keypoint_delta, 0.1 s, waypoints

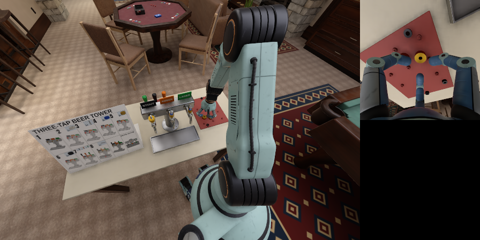R 176 689 472, 0 100 0, -78 0 63, 41, tips 0 -28 133, 24 14 133, -25 14 133. Base. Camera 741, 0 85 53, 100 0 0

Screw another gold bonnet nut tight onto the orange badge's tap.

R500527500500500501500500501t500500499i500500500m501500500
